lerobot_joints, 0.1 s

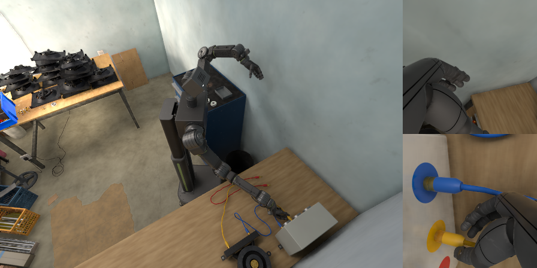R joints 28 5 36 67 3 -49 147, 631 -470 54, 97 -20 -14, -17 -11 -98, 20, tips 12 23 104, 20 57 105, 6 55 106, -8 34 51, -18 33 46. L joints -1 111 35 117 118 -58 97, 444 227 559, 20 -82 -54, -83 -43 36, 81, tips 13 10 103, 18 -89 104, 3 -89 105, -11 -90 102, -24 -88 86. Torso joints 810. Base. Camera 250 -856 1296, -12 63 -77, 99 9 -8
{"right_j1.pos": 27.9, "right_j2.pos": 4.5, "right_j3.pos": 36.1, "right_j4.pos": 66.6, "right_j5.pos": 2.9, "right_j6.pos": -48.9, "right_j7.pos": 146.8, "right_grip.pos": 25, "right_thumb_x.pos": 12.5, "right_thumb_y.pos": 22.9, "right_thumb_z.pos": 104.2, "right_index_x.pos": 20.1, "right_index_y.pos": 56.6, "right_index_z.pos": 105.5, "right_middle_x.pos": 5.8, "right_middle_y.pos": 55.2, "right_middle_z.pos": 105.9, "right_ring_x.pos": -8.1, "right_ring_y.pos": 33.7, "right_ring_z.pos": 51.4, "right_little_x.pos": -17.8, "right_little_y.pos": 33.5, "right_little_z.pos": 46.3, "left_j1.pos": -0.5, "left_j2.pos": 111.1, "left_j3.pos": 35.0, "left_j4.pos": 117.5, "left_j5.pos": 117.9, "left_j6.pos": -58.1, "left_j7.pos": 97.3, "left_grip.pos": 100, "left_thumb_x.pos": 12.7, "left_thumb_y.pos": 10.3, "left_thumb_z.pos": 103.3, "left_index_x.pos": 17.8, "left_index_y.pos": -89.0, "left_index_z.pos": 104.3, "left_middle_x.pos": 3.3, "left_middle_y.pos": -89.5, "left_middle_z.pos": 105.3, "left_ring_x.pos": -10.6, "left_ring_y.pos": -90.1, "left_ring_z.pos": 102.1, "left_little_x.pos": -23.6, "left_little_y.pos": -87.9, "left_little_z.pos": 85.7, "t1.pos": 809.9, "forward.pos": 0.0, "left.pos": 0.0, "turn_left.pos": 0.0}

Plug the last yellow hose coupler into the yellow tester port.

{"right_j1.pos": 29.8, "right_j2.pos": 4.0, "right_j3.pos": 33.8, "right_j4.pos": 67.9, "right_j5.pos": -7.9, "right_j6.pos": -56.1, "right_j7.pos": 150.3, "right_grip.pos": 47, "right_thumb_x.pos": 12.6, "right_thumb_y.pos": 13.2, "right_thumb_z.pos": 104.8, "right_index_x.pos": 20.1, "right_index_y.pos": 63.6, "right_index_z.pos": 105.5, "right_middle_x.pos": 4.8, "right_middle_y.pos": 64.2, "right_middle_z.pos": 104.9, "right_ring_x.pos": -8.2, "right_ring_y.pos": 33.9, "right_ring_z.pos": 52.6, "right_little_x.pos": -17.8, "right_little_y.pos": 32.5, "right_little_z.pos": 49.3, "left_j1.pos": -0.5, "left_j2.pos": 111.0, "left_j3.pos": 35.0, "left_j4.pos": 117.5, "left_j5.pos": 117.9, "left_j6.pos": -58.1, "left_j7.pos": 97.3, "left_grip.pos": 100, "left_thumb_x.pos": 12.6, "left_thumb_y.pos": 10.3, "left_thumb_z.pos": 103.3, "left_index_x.pos": 17.8, "left_index_y.pos": -89.0, "left_index_z.pos": 104.3, "left_middle_x.pos": 3.3, "left_middle_y.pos": -89.5, "left_middle_z.pos": 105.3, "left_ring_x.pos": -10.6, "left_ring_y.pos": -90.1, "left_ring_z.pos": 102.1, "left_little_x.pos": -23.6, "left_little_y.pos": -87.9, "left_little_z.pos": 85.7, "t1.pos": 810.0, "forward.pos": 0.1, "left.pos": -0.2, "turn_left.pos": 0.0}
